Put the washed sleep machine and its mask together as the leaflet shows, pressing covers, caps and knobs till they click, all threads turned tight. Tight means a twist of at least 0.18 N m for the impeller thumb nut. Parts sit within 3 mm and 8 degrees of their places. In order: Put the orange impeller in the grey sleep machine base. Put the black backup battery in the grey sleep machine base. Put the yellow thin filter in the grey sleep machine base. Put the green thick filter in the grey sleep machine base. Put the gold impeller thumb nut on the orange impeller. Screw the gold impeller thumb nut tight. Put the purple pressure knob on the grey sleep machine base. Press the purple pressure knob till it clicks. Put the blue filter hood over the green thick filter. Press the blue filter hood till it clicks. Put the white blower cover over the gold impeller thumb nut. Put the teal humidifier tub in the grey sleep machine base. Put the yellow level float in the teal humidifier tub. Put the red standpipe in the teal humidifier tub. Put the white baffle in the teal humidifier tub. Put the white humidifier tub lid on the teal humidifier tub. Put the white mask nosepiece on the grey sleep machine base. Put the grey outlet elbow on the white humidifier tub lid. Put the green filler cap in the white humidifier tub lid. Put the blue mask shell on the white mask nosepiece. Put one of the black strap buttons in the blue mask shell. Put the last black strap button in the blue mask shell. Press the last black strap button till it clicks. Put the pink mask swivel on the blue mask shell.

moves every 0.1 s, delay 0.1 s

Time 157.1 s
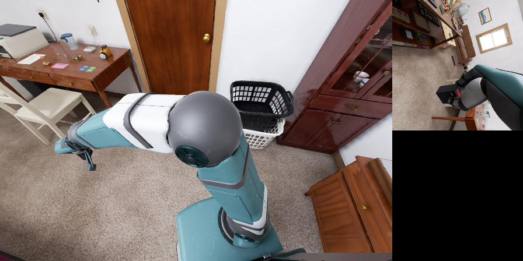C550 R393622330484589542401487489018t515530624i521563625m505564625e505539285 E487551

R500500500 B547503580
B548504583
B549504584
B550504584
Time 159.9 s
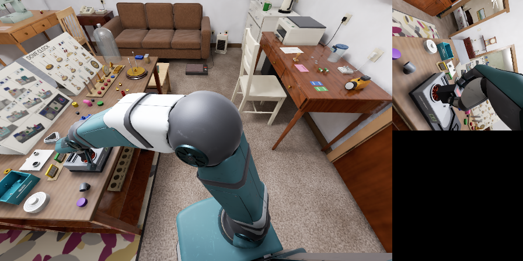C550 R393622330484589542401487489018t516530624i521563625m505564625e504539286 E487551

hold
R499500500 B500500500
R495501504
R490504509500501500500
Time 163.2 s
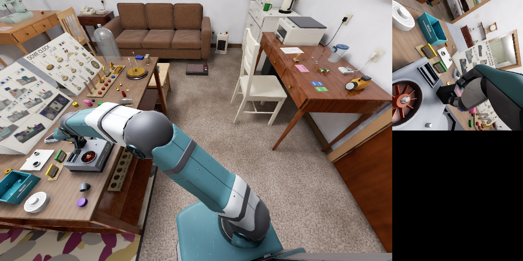C550 R367636353489591539401487501018t515531624i521563625m505565625e478561301 E487551

R500504500t505528489
R500502500
R500500500
R500498499
R500497499
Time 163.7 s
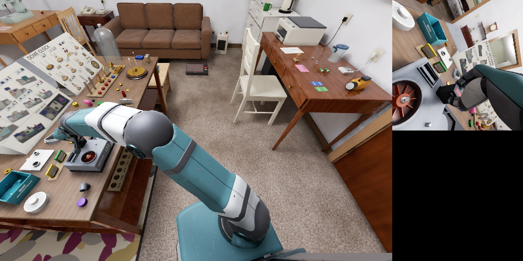C550 R368636353489592539401488501018t515531624i521563625m505564625e478561301 E487551

R500496499
hold
hold
hold
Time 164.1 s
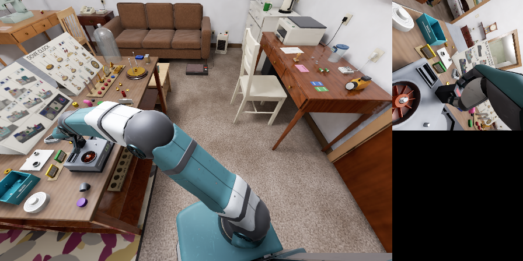C550 R368635353489592539401487501018t516531624i521563625m505564625e478560301 E487551

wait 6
R500501500
R500503500
R500504500
R501503500
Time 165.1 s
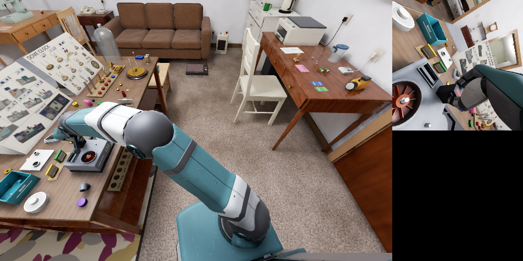C550 R367636353489592539401487501018t516531624i521563625m505564625e478561301 E487551

R501504500
R500505500
R500505500
hold
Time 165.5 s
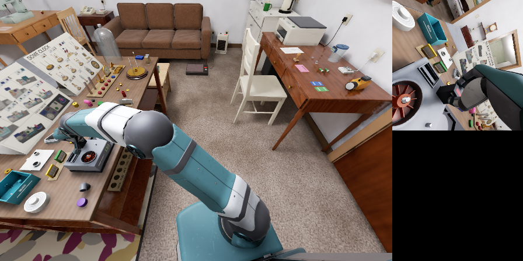C550 R367636353489591539401487501018t516531624i521563625m505564625e478561301 E487551

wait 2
R500504500
R500503501499501500500
R500502501
hold
R500502500
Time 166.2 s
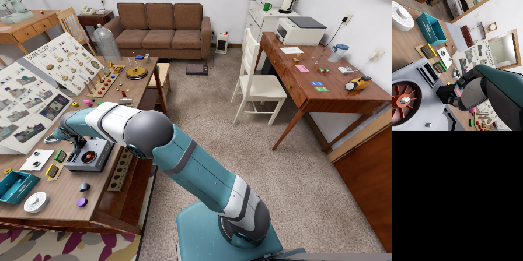C550 R368636353489592538401487502018t516531624i521563625m505564625e478561301 E487551

R500503500
R500504500
hold
R500505500
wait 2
R500504500
hold
R500503500
R499502500
hold
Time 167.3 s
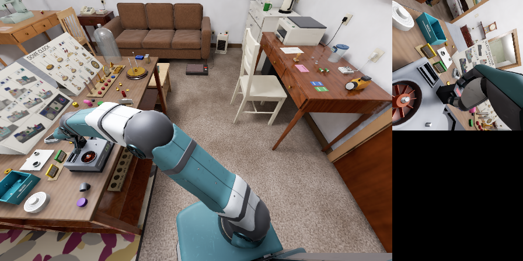C550 R368636353489592538401487502018t516531624i521563625m505564625e478561301 E487551

hold
R499503499
R499504499
hold
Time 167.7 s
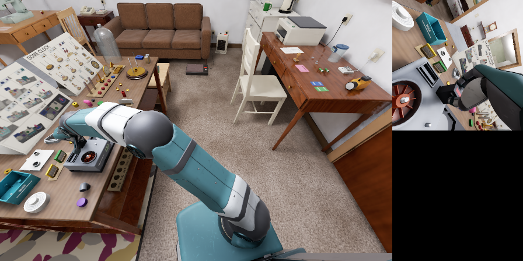C550 R367636353489592538401487502018t516531624i521563625m505564625e478561301 E487551

R500505500
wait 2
R499504499
hold
R499503499
R500502499
R500501498
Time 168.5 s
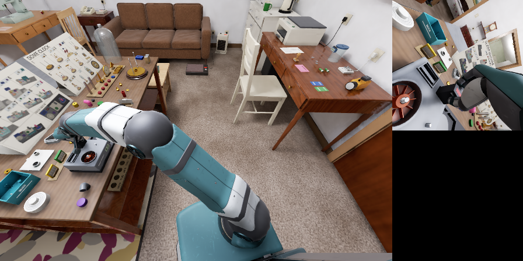C550 R367636353489592538401487502018t516531624i521563625m505564625e478561301 E487551

hold
R499503498
R499504499
hold
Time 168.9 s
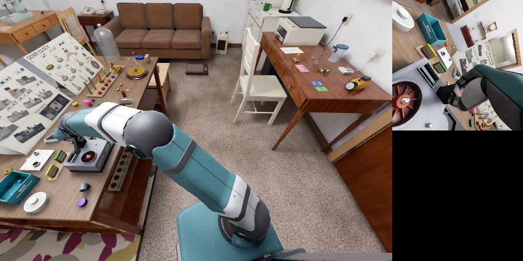C550 R367636353489592538401487502018t515531624i521563625m505564625e478561301 E487551

R500505499
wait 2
R500504499
R500503499
R500502499
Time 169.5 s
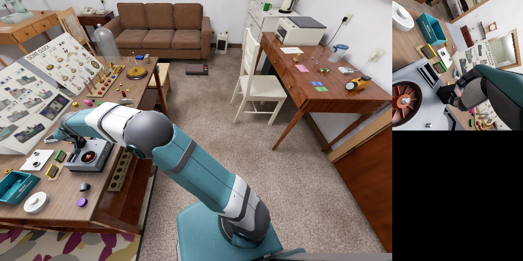C550 R367636353489592538401487502018t515531624i521563625m505564625e478561301 E487551

hold
R500501499
hold
R500503499
R500504499
hold
R500505499
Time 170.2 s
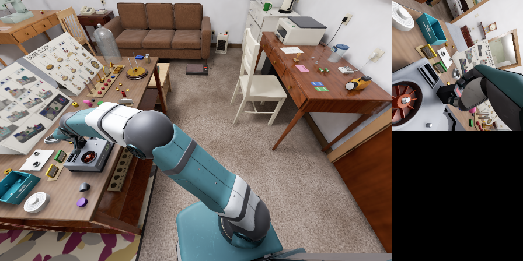C550 R367636353489592538401487502018t515531624i521563625m505564625e478561301 E487551

hold
Rt506528489m500491497
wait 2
R501504499
hold
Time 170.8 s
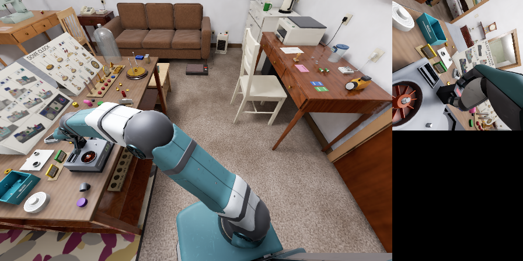C550 R367636353488592538401487502018t515531624i521563625m504564625e478561301 E487551

R501503499
R500502499
R500501500
R501502500
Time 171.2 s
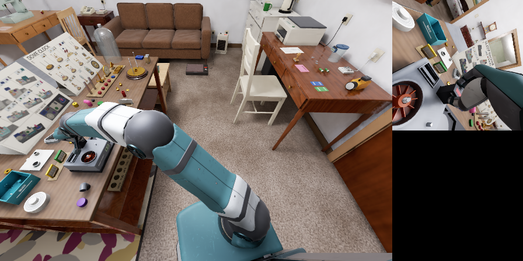C550 R368636353489592538401487502018t516531624i521563625m504564625e478560301 E487551

R501503500
R500504499
R500505499
hold
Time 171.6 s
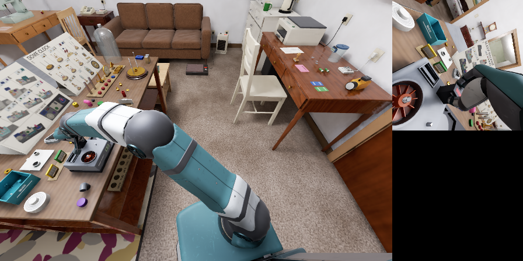C550 R368636353488592538401487502018t516531624i521564625m504564625e478560301 E487551

hold
hold
R500504500
R500503500
R501502501
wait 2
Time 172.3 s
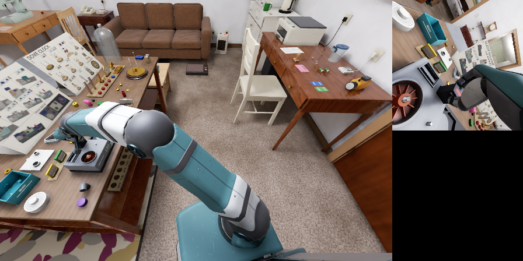C550 R368636353489592538401487502018t517531624i521564625m504564625e478560301 E487551

R500503500
R500504500
R500505500
hold
R500505500
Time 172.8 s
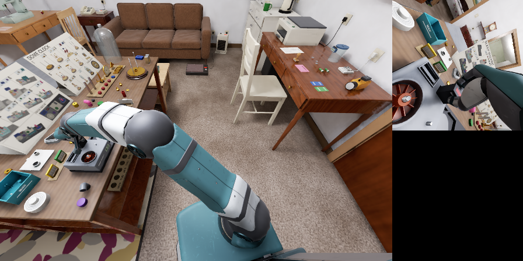C550 R368636353489592539401487502018t517531624i521564625m504564625e478560301 E487551

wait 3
R500504501t503528488m500492497
R499503501
R499502501
R499501501
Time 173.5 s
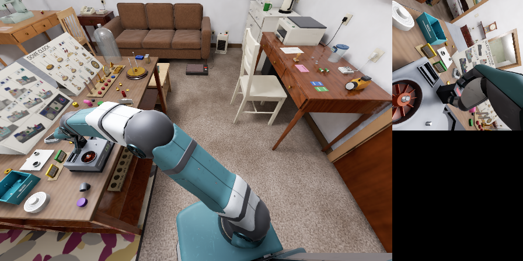C550 R368636353489592538401487502018t517531624i521564625m504564625e478561301 E487551

hold
R499503501
R500504500
R500504500t502527489
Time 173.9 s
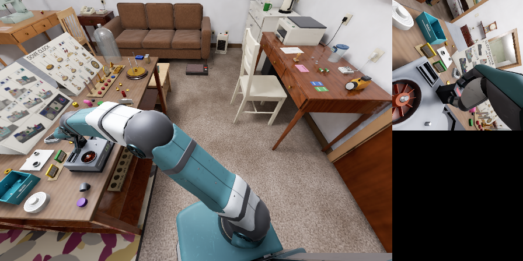C550 R368636354489592538401487502018t517531624i521564625m504564625e478561301 E487551

R500505500
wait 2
R499504500
R499503500
R499502500
R499501500
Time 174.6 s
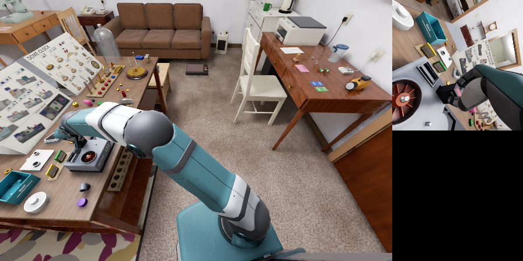C550 R368636354489592538401487502018t516531624i521564625m504565625e478561301 E487551

hold
R499501499
R499502499
R499503499
R499504499
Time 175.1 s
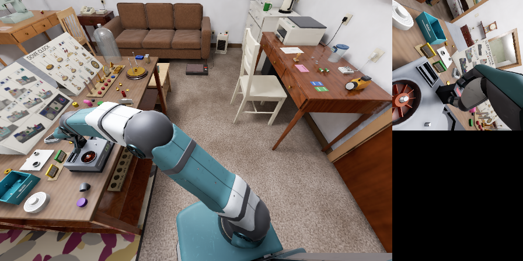C550 R367636354489592538401487502018t516531624i521564625m504565625e478561301 E487551

hold
R499504500
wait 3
R499503499
R499502499
R499501498
hold
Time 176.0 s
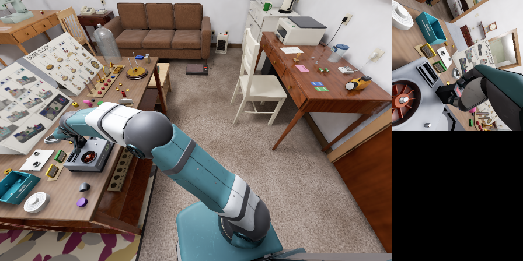C550 R367636354489592538401487502018t516531624i521564625m504565625e477561301 E487551

hold
R499502499t502526490m500491497
R499503499
R499504499
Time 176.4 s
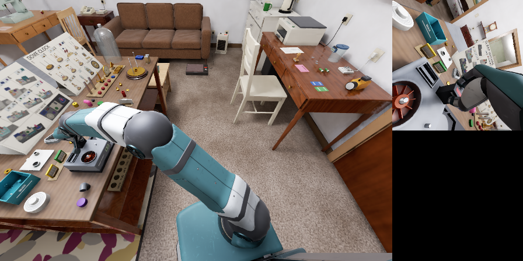C550 R367636353489592538401487502018t516531624i521564625m504565625e477561301 E487551

hold
hold
hold
R500503499
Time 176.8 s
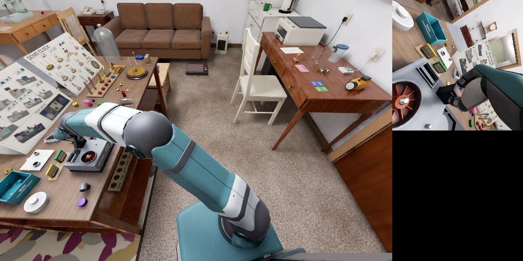C550 R367636353489592538401487502018t515531624i521564625m503565625e477561301 E487551

R500501499
R499501498
R499501498500499500500
hold
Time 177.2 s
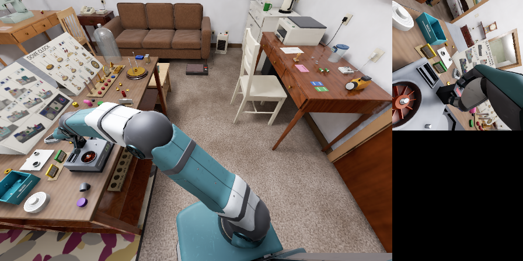C550 R367636353489592538401487502018t515531624i521564625m503565625e477561301 E487551

R500501499500500500500
R500502499
R500503499
hold
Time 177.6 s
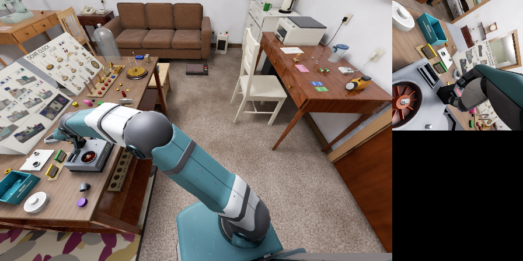C550 R367636353489592539401487501018t515531624i521564625m503565625e477561301 E487551

R500503499
hold
hold
R500503500
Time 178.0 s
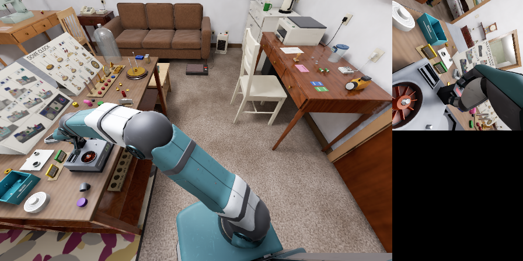C550 R367636353488591539401487501018t515531624i521564625m503565625e477561301 E487551

hold
R500502500
R500502499
R500501499
R500500499
R501500499
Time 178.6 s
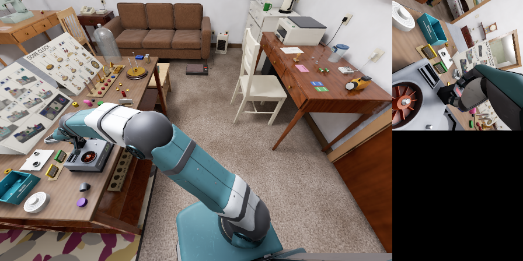C550 R367636353488592539401487501018t515531624i521564625m503565625e478561301 E487551

hold
R500501499
R500501499
R501501499
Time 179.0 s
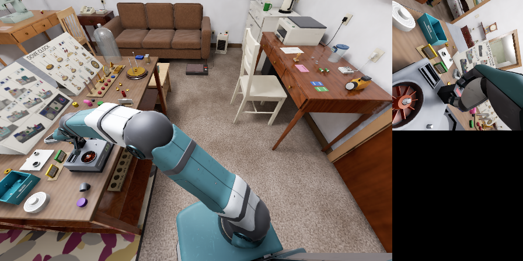C550 R367637352489592538401487501018t515531624i521564625m503565625e478561301 E487551

R501501499
hold
hold
hold
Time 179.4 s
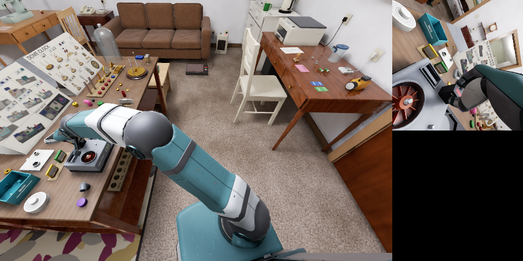C550 R367637352488592539401487501018t514531624i521564625m503565625e478561301 E487551

R500501500
R500503500
R501506500
R501508500
R500509500
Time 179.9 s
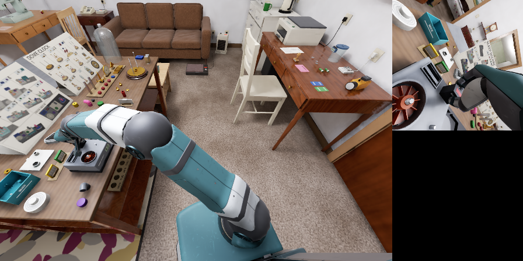C550 R367639352488592539401487501018t514531624i521564625m503565625e477561301 E487551

R500510499
R501508499
R501505499t505526490m501490496
hold
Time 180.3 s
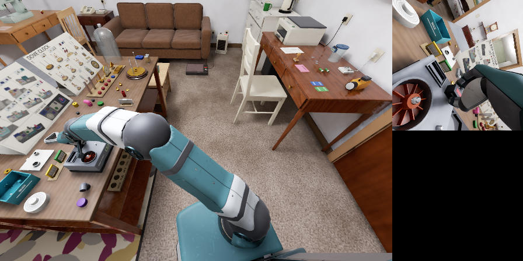C550 R367642352488592538401487501018t514531624i521564625m503565625e476563301 E487551

hold
Rt502514496i500490497m500495498
Rt499500500i500499500m499500500
Rt500498500i500502500m500502500
Rt500496500i500504500m500504500
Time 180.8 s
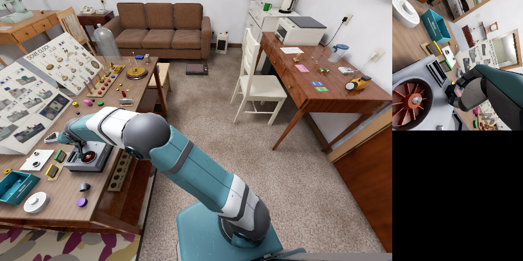C550 R367643352488592539401487501020t514530624i521565625m503566625e476563302 E487551

Rt501492500i500506500m500506500
Rt502491501i500506500m500505500
R500501500t503491501i500502500m501502500
Rt503493501m501499500
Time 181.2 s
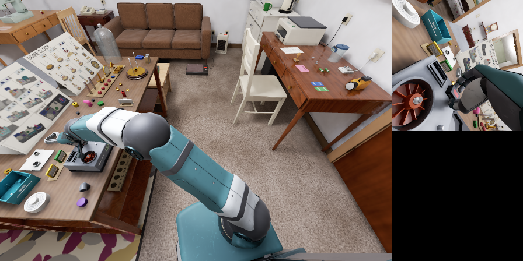C550 R367643352489592538401487501030t513526624i521571625m503572625e476563302 E487551

Rt503494501
R501500500
R501497500t503495501
R500491500t503496500
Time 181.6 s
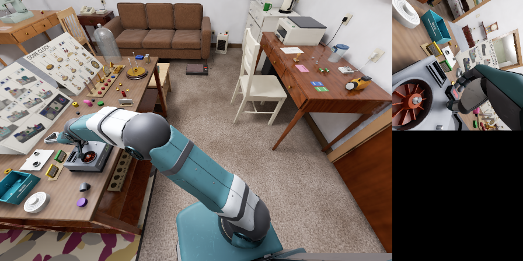C550 R367642352489592538401487501035t515521624i521571625m504571625e476563301 E487551

R500485500t501500500
R500480500t499503500
R500479500t498504500
R500483500
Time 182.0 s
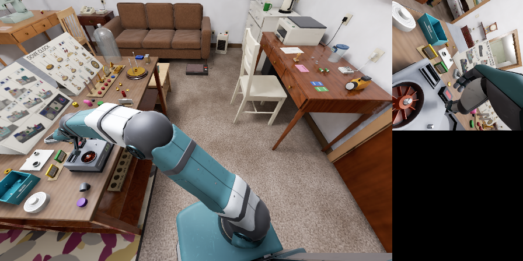C550 R367636352489592538401487501035t516521625i521571625m504571625e478561301 E487551

R500490500
R500496500
hold
hold
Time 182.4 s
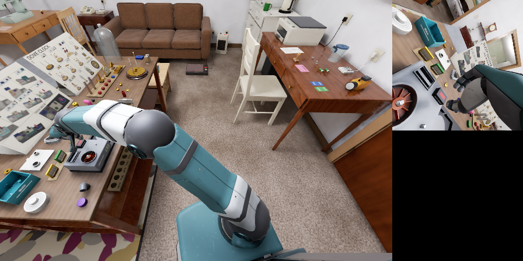C550 R367632352489592538401487501033t515523625i521571625m504571625e479559300 E487551

B500500501
B500500507
B500500519
B500500534
R499499499 B500500547
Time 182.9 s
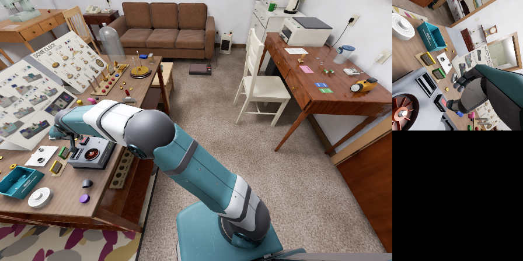C550 R367632352489592538401487501033t515523625i521571625m504571625e479559301 E487551

B500500557
R500500499 B500500565
B500500571
R500500499500500500500 B500500574
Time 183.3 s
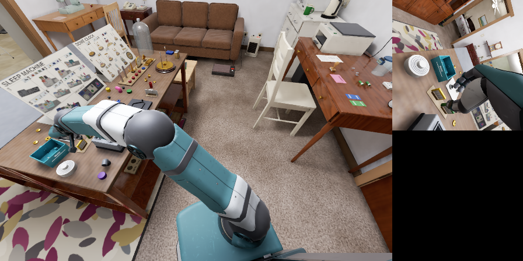C550 R367632352489592538401487501033t515523625i521571625m504571625e480560302 E487551

B500500574
B500500572
B500500567
B500500560
